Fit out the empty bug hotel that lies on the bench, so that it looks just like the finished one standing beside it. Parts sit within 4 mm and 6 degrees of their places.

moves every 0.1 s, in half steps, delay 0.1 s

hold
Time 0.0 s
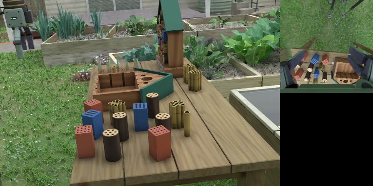C522 R398549486500600500482500598120e325526448

Re510512494
Re524528486
Re526530486
hold
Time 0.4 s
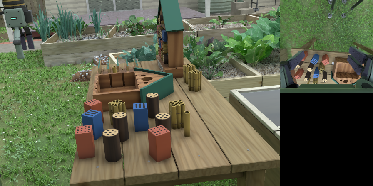C522 R398549486500600500482500598120e329530446

hold
hold
B505501498
B516503494
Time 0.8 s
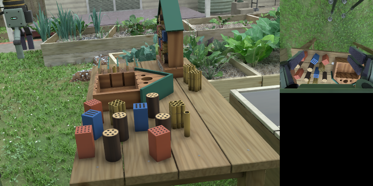C522 R399549485500600500483500598120e330530446

B531506488
B545508482
B553510479
B555510478
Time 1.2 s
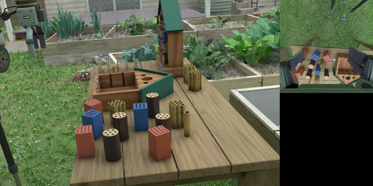C522 R414549486500600500487500599120e343530449

B550509480
B540507484
B527505489
B512502495
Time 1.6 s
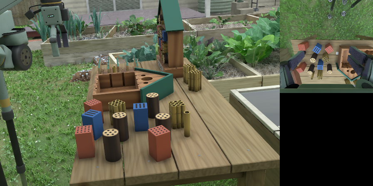C522 R429549485500600500492500600120e355530452

hold
hold
hold
hold
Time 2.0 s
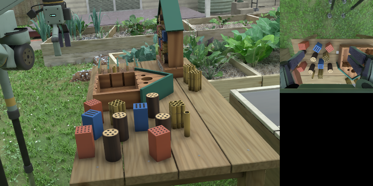C522 R429549485500600500493500600120e357530452

hold
hold
R504502514500498498500e492482508
R510506532498496496500e488466516
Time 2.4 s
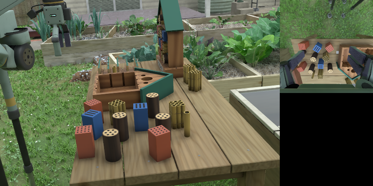C522 R430549486501600500492500600120e356529453

R516508560496492492500e514478508
R522512584494488490500
R528516598494484488500e558490498
R528516604496484486500e576498496
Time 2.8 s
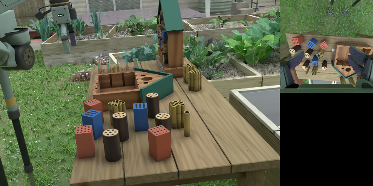C522 R433551500506600496486505599120e360525454

R530516608496484486500e592500498
R530516606496484486500e602498506
R530516608496484486500e606494516
R530516608498486484500e616496525
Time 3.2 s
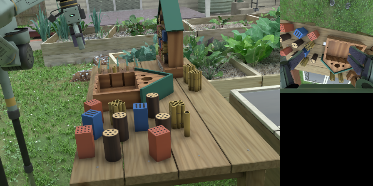C522 R439555522517598493475511596120e378524455

R530516608498486484500e614492536
R530516608498486486500
R530516606500486486500e592478556
R530514606500484484500e602490562
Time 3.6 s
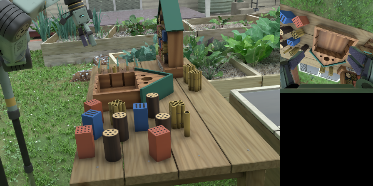C522 R445558545527596493467516593120e401520463

R530516608500484484500e612504572
R530516608500486484500e612512582
R530516608500486484500e604516588
R530514606502486486500e594524592
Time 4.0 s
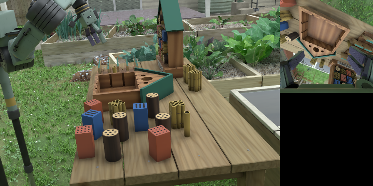C522 R452562568539592496459521589120e424519479

R530516608502486486500e574512594
R532516608502486484500e564514596
R532516608502488484500e560518598
R530516608504488484500
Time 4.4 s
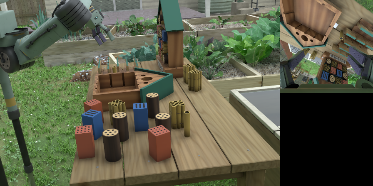C522 R458565591548588500453526584120e440521500

R528516602504488484500
R526512596504488486500e528516580
R522508570502490490500e528532560
R514506540502494494500e518526534
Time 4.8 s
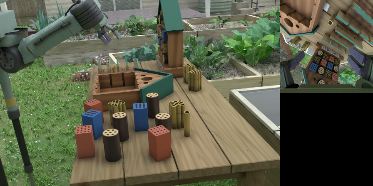C522 R463568613556583506449529581120e448524519

R508504518e508512514
R504500508
R502500504
hold
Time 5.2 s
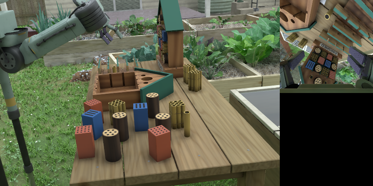C522 R464569616557581507448529580120e451527524

hold
R498502502500496502460
R496506506498490504460
R492510510498482508460
R488514516496474514460
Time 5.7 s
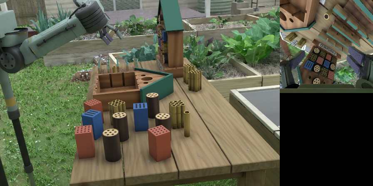C522 R464569617556582509445529578114e451528524

R484516518494470518460
R484518520494468518460
R484518520492468518460
R484518520492468516460
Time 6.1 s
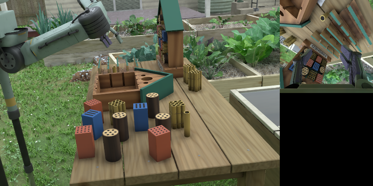C522 R460573621541589517424524561075e454535524

R484518522490468516460e508518514
R484518520490470516462e506514518
R482518520488470518500
R484518518488470516500
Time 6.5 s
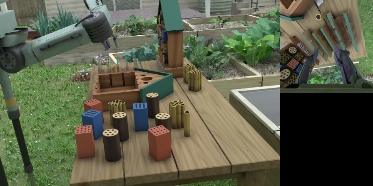C522 R457577625528594518411518542043e455538527

R484518518488470514500
R484518518486470514500
R484518520486470514500
R484518520486470514500
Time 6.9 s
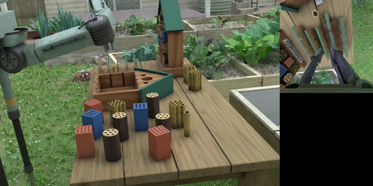C522 R454580629513598513403510520023e457542534

R486518518486472512500
R486520516484474510500e498500544
R490522512488480506500e498500532
R492522508494488504500
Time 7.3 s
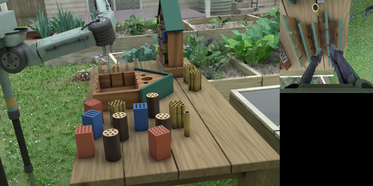C522 R451585633502600503400502498023e457545543

R496522504498494502500
R500518502
R500510500
R500504500
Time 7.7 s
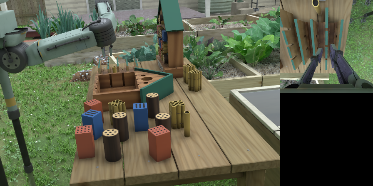C522 R450589634500600500400500492023e457547546

R500502500
hold
hold
hold
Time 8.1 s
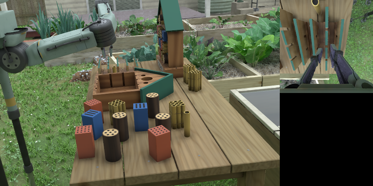C522 R450590634500600501400500492023e457547546

R500514500
R500532498
R500550498498502500500
R500554500
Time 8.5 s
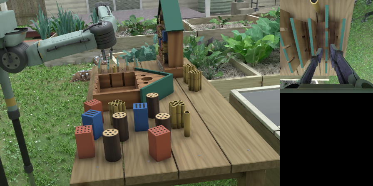C522 R450596634500600500400500492023e458550545

R498550502500500500500e504520496
R500536500
R500520500
R500506500
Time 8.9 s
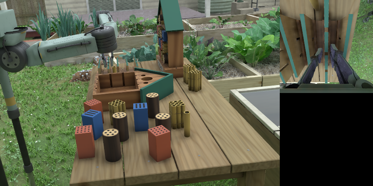C522 R449604634500600500400500492023e458553545

R500500500
hold
R500500500500500500476
hold
hold
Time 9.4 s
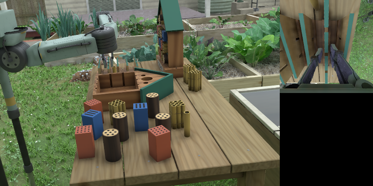C522 R449604634500600500400500492022e458554545

hold
hold
hold
hold
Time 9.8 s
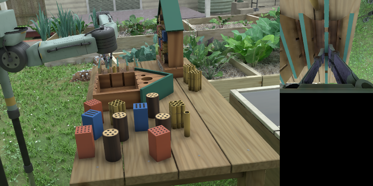C522 R449604634500600500400500492009e458554545

hold
hold
hold
R500496500
R500486500
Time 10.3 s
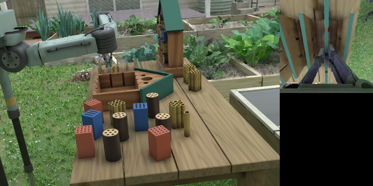C522 R449604634500600500400500492008e458554545

R502470498
R502444492
R506426482
R512422458e492442460
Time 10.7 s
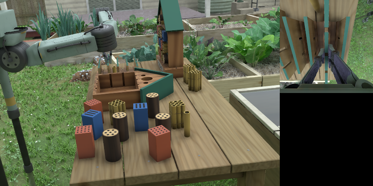C522 R450598633500600500400500492008e458551545

R520432432e488432430
R526446412e488454412
R528462402e490484408
R530478400e486494406
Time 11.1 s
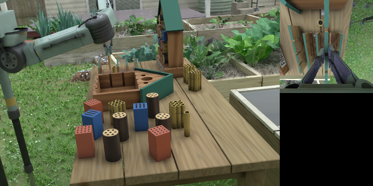C522 R454583620501600501400501492008e456540532

R530486398e474476398
R530494396e468478400
R530498396e468496406
R530500396e468514410
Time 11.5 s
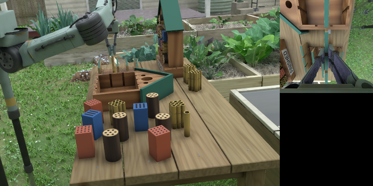C522 R460579598501600500400501492008e451537510

R532500396e464512414
R530502398e450490414
R530502398e446488420
R530504396e450504428
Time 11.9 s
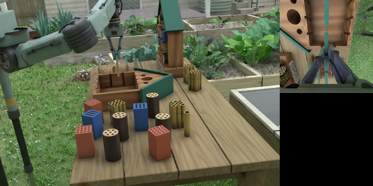C522 R467580576500600501400500492008e443538491

R528508404e458518438
R522514426e466516454
R514516452e472498470
R508518476e480486484
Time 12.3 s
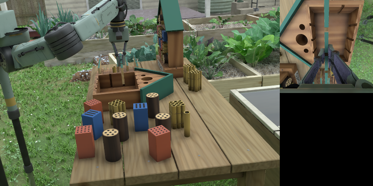C522 R473581556500600500400500492008e433540477

R502516492e488484494
R500510500e496490500
hold
hold
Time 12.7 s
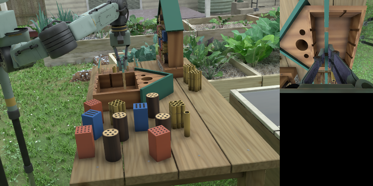C522 R474585553500600500400500492008e431538475

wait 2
R500510502
R500518502
R500524502
R500528500
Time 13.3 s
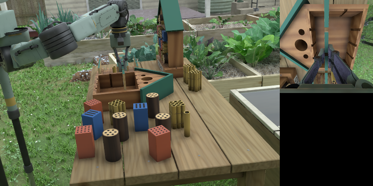C522 R474587553500600500400500492008e431539475

R500540500
R500552500e500522492
R500556500e500520494
R500550500
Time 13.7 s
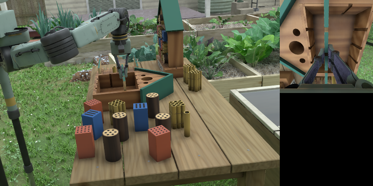C522 R474597553500600500400500492008e432544474

R500538500
R500522500
R500510500
hold
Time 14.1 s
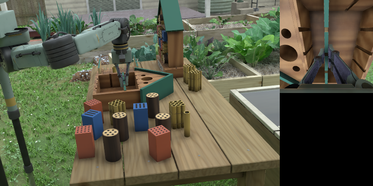C522 R474604553500600500400500492008e432547473

hold
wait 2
R500500500502500500516
hold
hold
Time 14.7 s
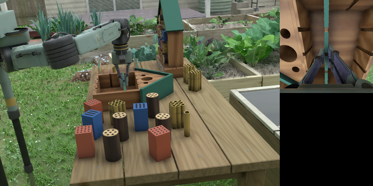C522 R474604553500600500400500492009e432547473

hold
hold
hold
R500492500
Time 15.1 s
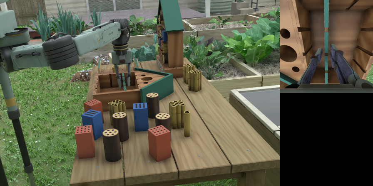C522 R474604553500600500400500492024e432547473

R500478500
R500458500
R500438500e496466506
R502434514e506460520
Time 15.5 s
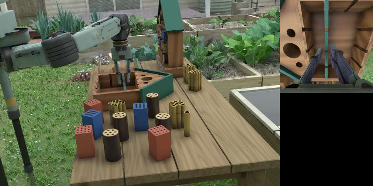C522 R474596553500600500400500492024e431543474

R508446540e524466538
R512460572e542474558
R516474594e554478578
R518484608e558482590
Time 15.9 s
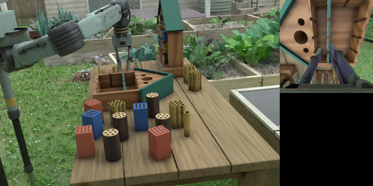C522 R475587564500600500400500492024e436538481

R518492612e554486596
R518496612e548490598
R520498610e542496600
R520498612e536498602
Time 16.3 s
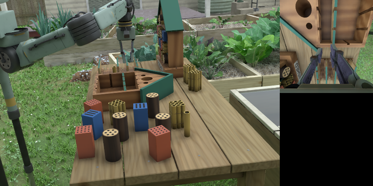C522 R479585588500600500400500492024e447535501

R518502612e532502608
R518502610e524502606
R520504608e516504606
R520504612e510508612
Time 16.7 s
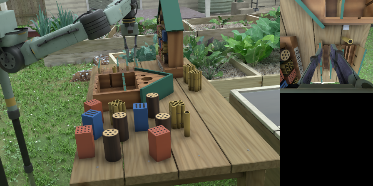C522 R483585612500600500400500492024e454535524

R518506608e504514612
R516510594e498514600
R512512568e494510572
R510514538
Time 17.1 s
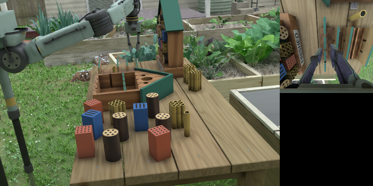C522 R486586634499600500400499492024e454537548

R506518516
R504516502
R500510500
hold
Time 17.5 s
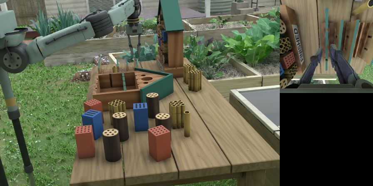C522 R487589637500600500400500492024e454539553

hold
hold
R500508500
R500520500
R500534500
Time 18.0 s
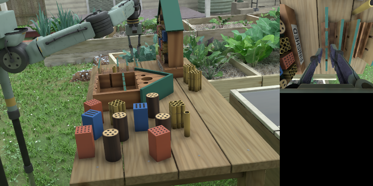C522 R487591637500600500400500492024e454540553

R500544498
R500548498
R500544500e504512498
R500534500e504510502
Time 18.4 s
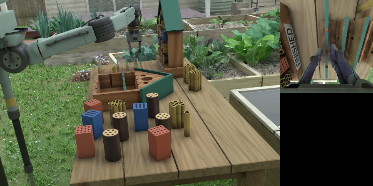C522 R487600637500600500400500492024e456544552

R500522500e504510502
R498512500
hold
R500500500
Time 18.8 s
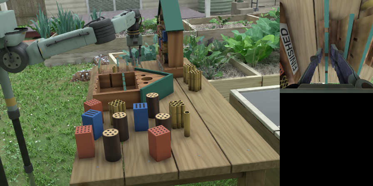C522 R487604637500600500400500492024e456546552

hold
R500500500500500500476
hold
hold
hold
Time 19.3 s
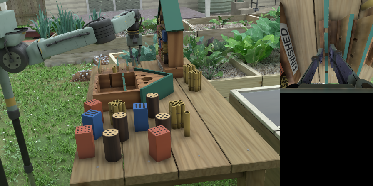C522 R487604637500600500400500492015e456546552

hold
hold
hold
hold
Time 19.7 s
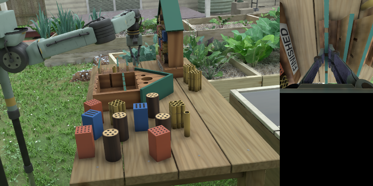C522 R487604637500600500400500492008e456546552

hold
hold
R500498500
R500486500
R500470500
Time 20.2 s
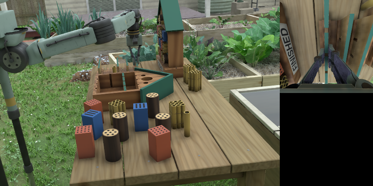C522 R487604637500600500400500492008e456546552

R500446496
R496428488e492460496
R490418468
R482424446
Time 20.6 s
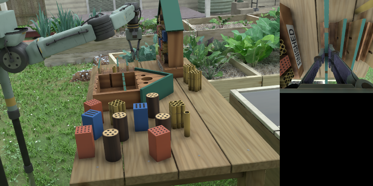C522 R487594636500600500400500493008e455541551

R476440424
R470460412e494470410
R466478402e490476400
R466490400e486484400
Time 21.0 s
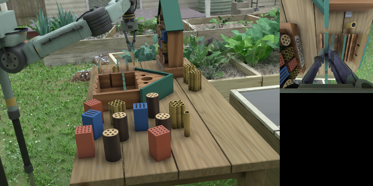C522 R482581621501600501400501492008e454533535

R466498400
R466500400
R466500400e472500404
R466500400e466500408
